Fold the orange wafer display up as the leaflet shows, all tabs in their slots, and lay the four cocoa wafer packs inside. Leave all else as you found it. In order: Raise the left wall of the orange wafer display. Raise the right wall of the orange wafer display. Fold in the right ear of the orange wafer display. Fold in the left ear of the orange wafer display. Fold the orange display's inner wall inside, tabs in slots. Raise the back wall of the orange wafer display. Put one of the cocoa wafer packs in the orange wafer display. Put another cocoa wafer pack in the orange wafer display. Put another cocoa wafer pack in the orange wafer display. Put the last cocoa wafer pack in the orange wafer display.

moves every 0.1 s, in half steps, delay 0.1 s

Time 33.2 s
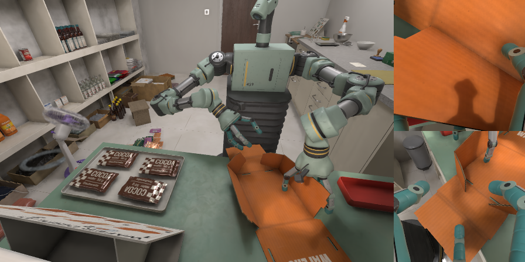C534 R549612394566556451426543448094t500445646i548527646m452528647e456602457 L590626343516598488407519532129t500572647i562463647m437464647e636563392

R437550589507492505500t500503500i496498500m503498500 L511518533489462493500e508518499
R462570533t500507500i492495500m508495500 L509518533489460493500e504520499
R487572480t500502500i497498500m503498500 L509518533489460493500
R503554447502498502500t500499500i502501500m499501500 L507520533491460493500t500500501
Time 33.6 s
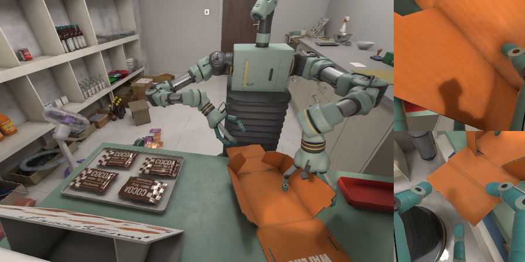C534 R539621406567559455427542447083t500450646i542524646m457525647e446598476 L590626347517597486402519510129t500572647i563463647m437464647e640564392

R509526446 L504520532491460493500
L504520532491460493500
R504500483 L504520528493466493500t500502500
L505520520495476493500
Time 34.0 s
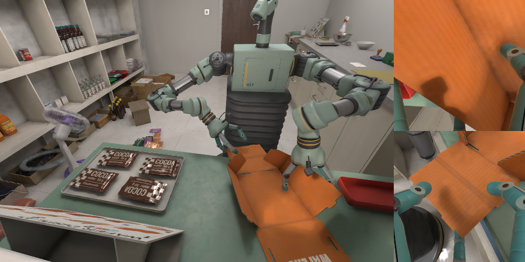C534 R540626399567560456427542447088t500447646i545526646m455526647e449602472 L590626351518597484402517488129t500571647i563463647m437464647e642566393

hold
Lt500503500
hold
hold
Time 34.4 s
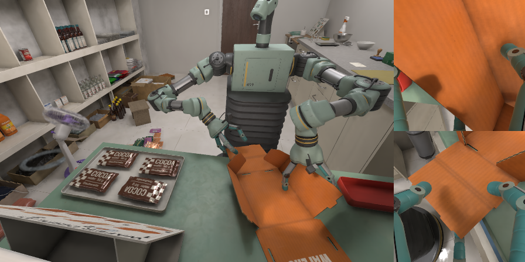C534 R540626399567560456427542447089t500447646i545526646m455526647e449602471 L591626353519597483403515480129t500572647i563463647m437464647e643567393

R502468486500500498500 Lt500503499
R504436473502500498500
R505410459503500495500 Lt500503499
R508400455503500495500 Lt500504500
R509402446505502493500
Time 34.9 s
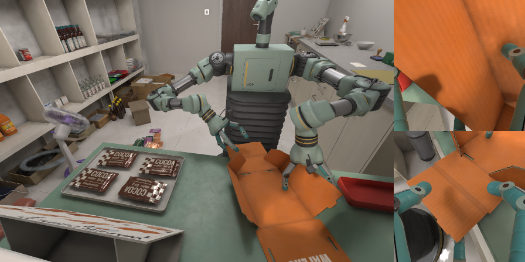C534 R540619396567559456427543447089t500447646i545526646m454527647e450600467 L591626353519597483403515480129t500572646i563463647m437464647e643567393

R510406438
R510414428503502494500
R511424420503500494500m505499500 L502516502505500489500
R512434412501500494500m506499500
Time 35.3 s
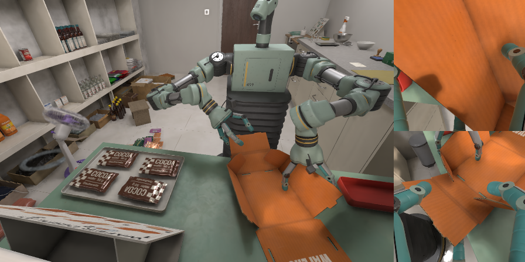C534 R541604387569559457428547449091t500447646i545526646m450527646e453594457 L591626353519597483403515480130t500572647i563463647m437464647e643567393

R511446406501500494500m506499500 Lt500504500
R513464399499502492500m506499500
R513486401497502492500m506500500
R508520426497502492500
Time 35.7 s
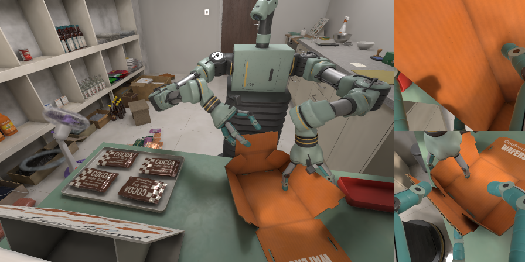C534 R543595370571556458430551450089t500447646i546526646m453525646e461590443 L591626353519597483403516480130t500572647i563463647m437464647e643567393

R499550460497502494500m505501501 Lt500505499
R489578493497502494500m503502501
R482590515499504494500t500497500i502502500m499505501
R471578522505510495500m498506501
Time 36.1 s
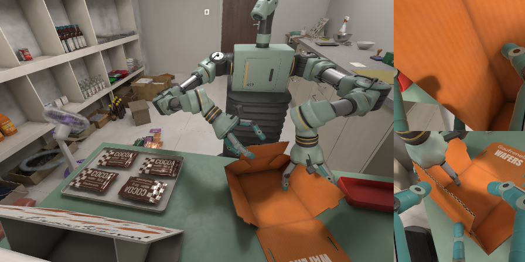C534 R543600364572554457431552450086t500447646i546526646m457523646e463594442 L591626353519597483403516480130t500573647i563463647m437464647e643567393

R461564525514516500500t500499500i502501500m489511502
R453536523516522502500t500497500i504502500m486513500
R447520523521524505500i503501500m493504499
R445514524523526505500t500494500i505503500m493501499
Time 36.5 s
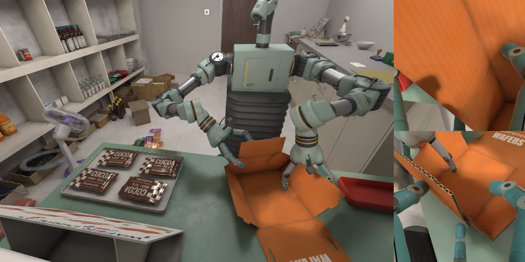C534 R537611367569556454428556459098t500443646i549528647m452531647e458598451 L591626353519597484403516480130t500573647i563463647m437464647e643567393

R444512522525526505500m497499500
R450512519527524502500t500494500i505503500m496501500
R458516518530518500500t500497500i502501500m498500500
R470520514538510495500t500495500i504502500m496502500
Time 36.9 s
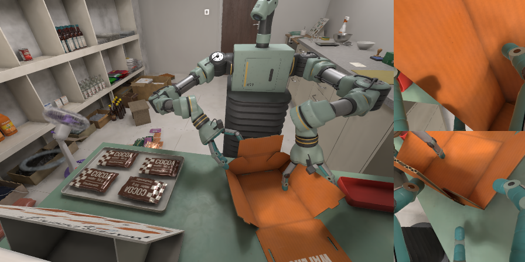C534 R529613370562562453423558475108t500436646i553531647m447531647e455596454 L591626353519597483403516480130t500573647i563463647m437464647e643567393

R482522513543504490500m497501500
R491522509546498486500t500495500i505503500m495503500
R497522508544496484500i503502500m497502500
R499516506535496487500t500498500 Lt500505499
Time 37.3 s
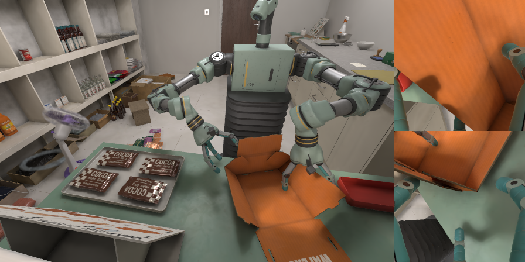C534 R525617373563569464424565491118t500430646i557533647m443533647e455594453 L591626353519597483403516480130t500573647i563463647m437464647e643567393

hold
R500502500508500499500
R502500500t500501500
Rt500502501
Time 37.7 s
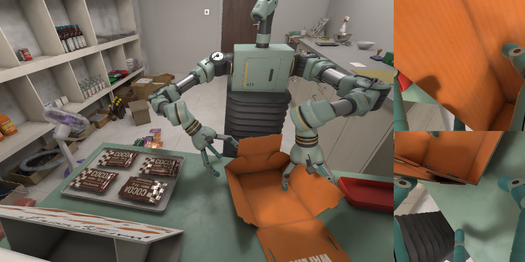C534 R525619374568570476428570499122t500428646i558534647m442534647e456593451 L591626353519597483403516480130t500573647i563463647m437464647e643567393

Rt500503501
R510494499500498500500t500504501 L502516498505508489500
R524488499500494498500 L504516487509522489500
R536484499496490499500t500503500 L503514477513538488500
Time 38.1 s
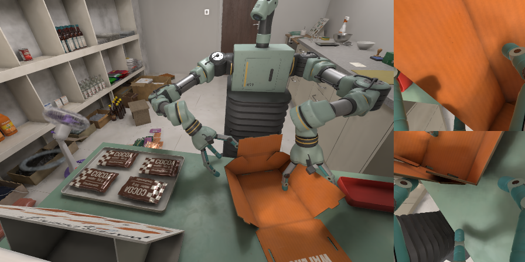C534 R525619374567570476428569499121t500430647i558534647m442534647e456593450 L591626353519597483403516481130t500573646i563463647m437464647e643566393

R543484502488488502500 L504514471514546486500
R543490504481488507500 L502514469516550486500
R539494507475488511500 L500516470516550486500i500501500
R540494509476492513500 L496516470516552486500
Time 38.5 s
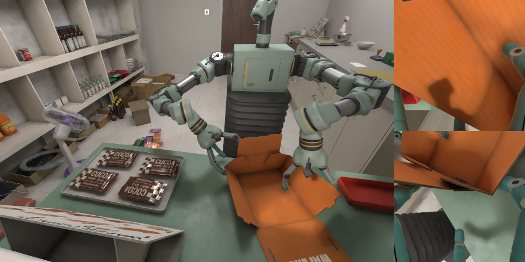C534 R530617374568569476428569492118t500433647i559534647m442534647e458593448 L591626348518597485402518503131t500574646i563463647m437464647e641565392

R545488506482498513500t500499499 L494516473514552486500
R547482502491508509500e518502481 L493516477512546486500t500503500
R544480494503522506500t500498500 L496518486509532489500e460508499
R539480487512532502500t500498500i501498500 L499518496505520489500t500502500e467514498
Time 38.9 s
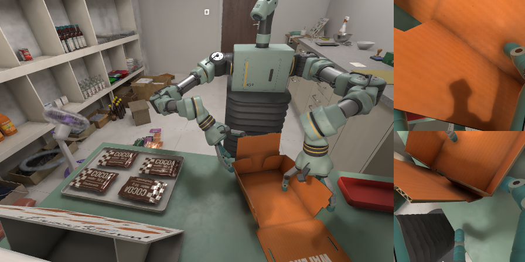C534 R537616375564571470424562483119t500433646i559535647m442534647e459594447 L590626343516598488407519530131t500575646i563464647m437464647e637563392

R534482483518540502500
R532484480520544501500i501497500 L503516506t500501500
R529486478521548505500
R527492476517546510500 Lt500500501
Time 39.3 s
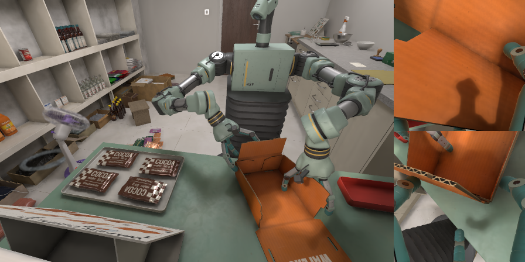C534 R542613372556575464422562506120t500432646i559535646m442534647e464592441 L589626341516598489409519537131t500575646i563464647m437464647e635564392

R527498476515544518500t500498500
R525504476508540527500i499497500 Lt500500501
R523512479505536536500
R518510483502528544500 Lt500499501
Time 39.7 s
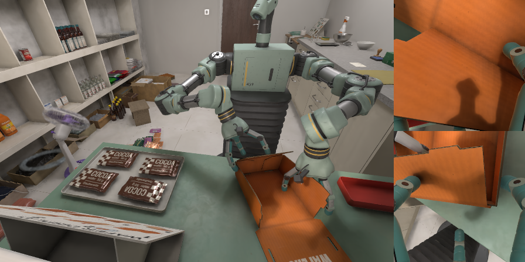C534 R545613369542581459421555527121t500431646i560534646m442534647e469588435 L589626342516598488409519537131t500575646i563464647m437464647e635564392

R513500490499518549500i499497501
R507492495498510545500
Rt500500501i498497501 Lt500498500
R502496500500502518500t500501501
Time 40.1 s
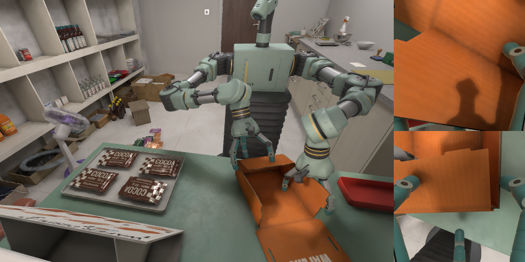C534 R546613367516587454414535537121t500431646i560534646m442534647e477576425 L589626342516598489409519537131t500574647i563464647m437464647e635564392

Lt500498501
Rt500501500i499500500 Lt500497501
Ri500502500
R500504502503500504500 Lt500497501i500499500
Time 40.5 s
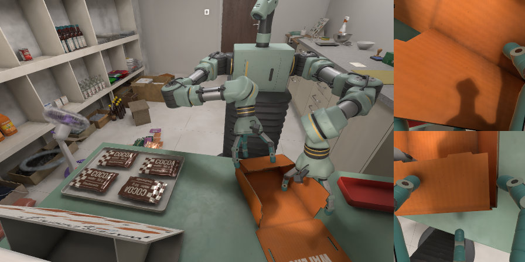C534 R547613367512588453413531537119t500431647i558532647m442534647e478575424 L589626342516598489409519537131t500574646i563464647m437464647e635564392

R502498502500500516500
R502492502500500526500t500502500i499500500m501499500e527446478 Lt500496502
R502492502500500526500i500500499m500500499e529444478
R500496502501500520500t500504500i498499500m502498500e520458485
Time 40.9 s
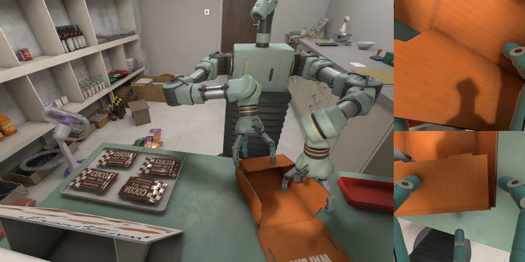C534 R547611367504588452410524537118t500432646i558533647m442534647e481569422 L589626342516598489409519537131t500574646i563463647m437464647e635564392

R500502500t500507501i493496501m507496501
R502506498501498506500t500516501i482490501m518489501e507486495 Li500501500
R502506498t500529500i468481498m532482498 Lt500495501
R501506496503496504500t500532497i466480493m534480493
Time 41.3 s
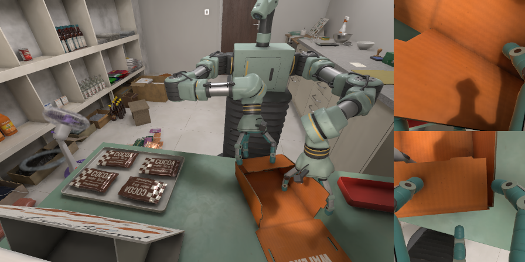C534 R547611366501587452409521537095t500439647i546527648m454527648e482567421 L589626342516598489409519537131t500574647i563463647m437464647e635564392

R502506498503498506500t500496499i511506499m489506499
R503508495503498506500t500489500i519511501m481511501 Lt500495502
R503508495501498506500t500482500i522513502m478513502
R505506495501496504500t500496500i503502500m497502500
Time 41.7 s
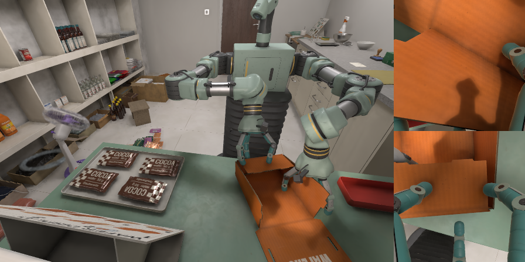C534 R547611366500588452409520536087t500446646i544525647m456525647e483565421 L589626342516598489409519537130t500573647i563464647m437464647e635564392

R505508495t500496500i501501500m499501500
R507508495503496504500t500503501i497498500m503498500
R507510495503496504500t500505501i496498500m504497500
R508512497503494504500t500514499i486492498m515492498
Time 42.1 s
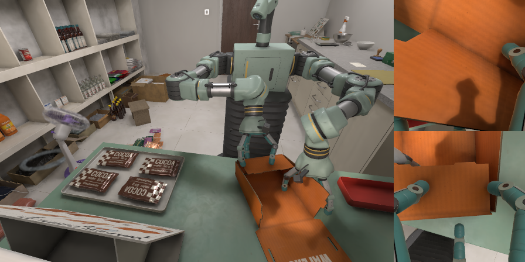C534 R548612365500587451408519534088t500446647i544526647m456525647e484565420 L589626342516598489409519537130t500573647i563464647m437464647e635564392

R508512497502494502500t500525496i472484493m528484493 Lt500495501
R506516499502494502500t500531494i468481489m532482489
R504518499504492501500t500500501i507504502m492504502
R505518495502490502500t500492503i516509505m489506503
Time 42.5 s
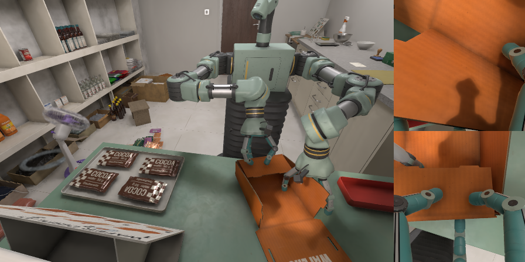C534 R550613365502588452407519532039t500468644i517510640m473517644e484566420 L589626342516598489409519537130t500573647i563464647m437464647e635564392

R507524495506488501500t500486504m486506504
R510530499512490500500t500493502i505503501m496502501
R508532503525490503500m501499500
R507536507537492505500t500503500i498499500m504498499
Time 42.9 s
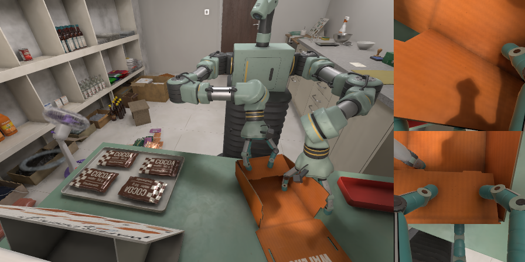C534 R551616364505590456405518527069t500456647i535520646m462522647e485568419 L589626342516598489409519537129t500573647i563464647m437464647e635564392

R505540509547494508500t500503499i497498499m504498499
R504540512553494507500t500512497i486492496m514492496
R504542512555496507500t500523493i473485489m527485490
R502540514553496507500t500527492i471483487m529483487 Lt500496502
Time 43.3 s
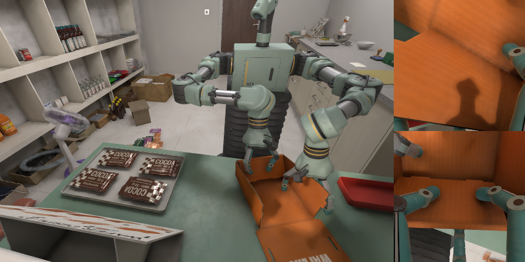C534 R552621365503597476404510528052t500462646i527515644m471516645e490567417 L589626342516598489409519537130t500573646i563464647m437464647e635564392

R502532512543498506500t500521493m521488490
R503522504529500504500t500512497i486494495m516490494
R501522506518502502500t500507500i494501501m511493498
R499522506510504503500t500501502i500505504m506495500
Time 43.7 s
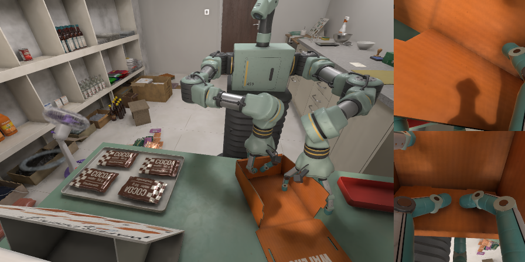C534 R552624366501600497404502529022t500479642i512502638m481513642e498566414 L589626342516598489409519537130t500573647i563464647m437464647e635564392

R499524506t500497502i504508504m502496500
Rt500495502i507509505m500498501 Lt500495501
Rt500495502i507509504m499500501
R499512508t500495502i505507503m498501501 Lt500495501
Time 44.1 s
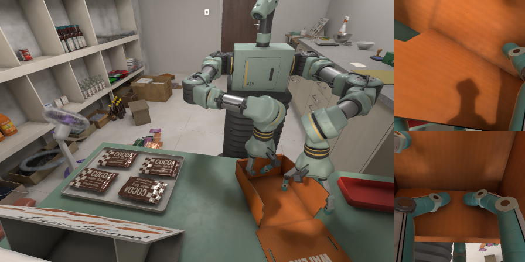C534 R552626366500600499405500531030t500476644i518507643m478513644e499566413 L589626342515598489409519538130t500573647i563464647m437464647e635564392

Rt500496502i504505502m497501501
R499506508502498500500t500498502i501503501m499500501
Ri501502501m499500501
hold
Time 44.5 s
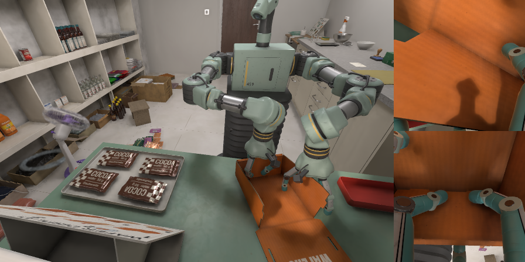C534 R552626366500600499405500531037t500472645i522512645m476514646e499566413 L589626342515598489409519538130t500573647i563464647m437464647e635564392

Rt500507498i491496497m509495497
R501504508500498500500t500519493i477487488m524487488
R501504510500500500500t500529485i465481475m534480476
R499502508498500500500t500530483i467484474m535479473
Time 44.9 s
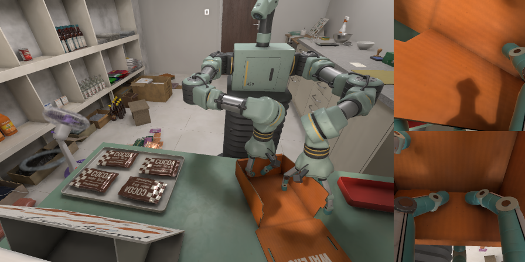C534 R552626366500600498405501531023t500478644i512500640m479513645e499567413 L589626342515598489409518538130t500573646i563464647m437464647e635563392

R497502508498500498500i475492481 L505516503
R499500508496500499500t500518489i482498489
R499500506490500497500
R499500506486500498500m532481475
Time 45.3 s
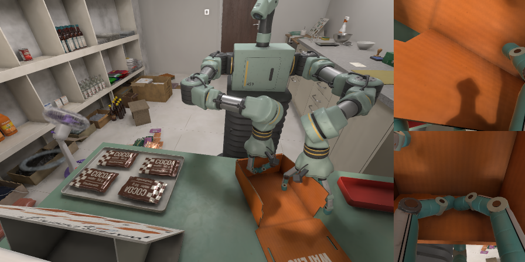C534 R552626367501600496405502532012t500486641i506495635m482511644e498567414 L589626342516598489409519538130t500573646i563464647m437464647e635564392

R499500506481500496500
R499498508479498497500m531481475
R499498508477498495500
R501498508477498495500 Lt500494502
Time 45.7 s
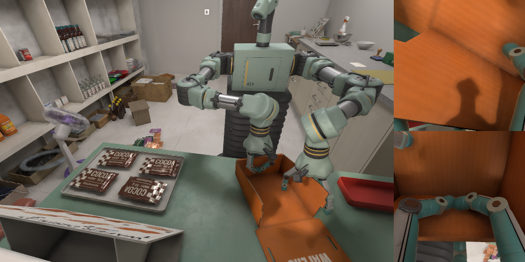C534 R552626367502599486406507532011t500486641i506495635m484511643e494569415 L589626342515598489409518538130t500573646i563464647m437464647e635564392

R501498506481498496500
R501496504488498498500m528482477
R500498502
R500498502500498500500
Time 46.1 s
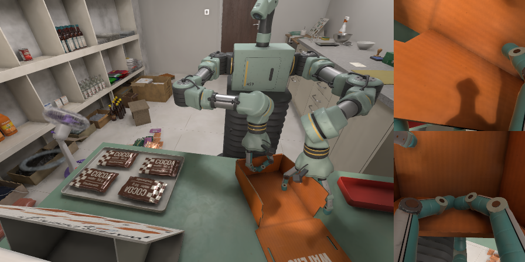C534 R552626368504597477406512531010t500486641i506496636m485510642e489570417 L589626342515598489409518538130t500573647i563464647m437464647e635564392

R500502500508498503500e513506494
R500506498521498503500
R502512498531500506500
R501516496535500507500
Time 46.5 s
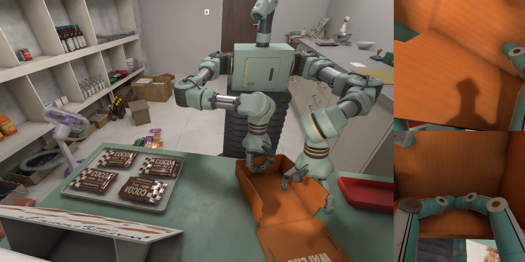C534 R552626368503599485405508532010t500486641i506496636m485510642e492570416 L589626342515598489409518538130t500573647i563464647m437464647e635564392

R499520496538500509500
R499524496540498509500
R499524496533498508500
R498522498523498505500
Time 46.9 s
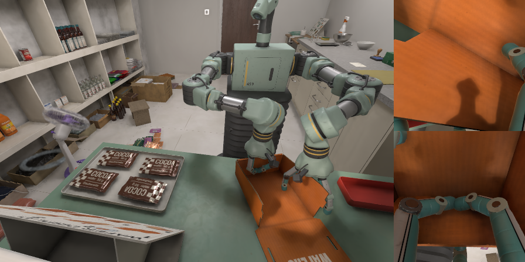C534 R552627368499600503405498533008t500487640i505496636m486510641e499568413 L589626342516598489409519538130t500573647i563464647m437464647e635564392

Rt500514491m526483480 Li500499500
Rm525484482 Lt500495502
hold
Rt500514491
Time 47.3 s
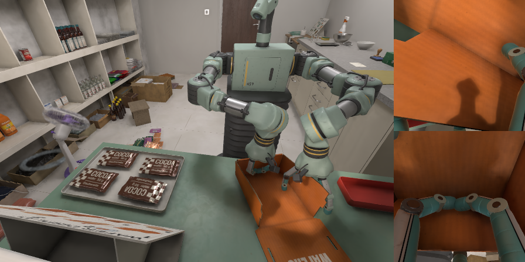C534 R552628368498599510405495532007t500487640i505497636m487509640e504567412 L589626342516598489409519538130t500573647i563463647m437464647e635564392

R499512496 Li500501500
R500504498494500499500t500514492
R500496500490500499500i484495489m523485484 Lt500496501
R500494500488500498500t500507497i491498495m516489490
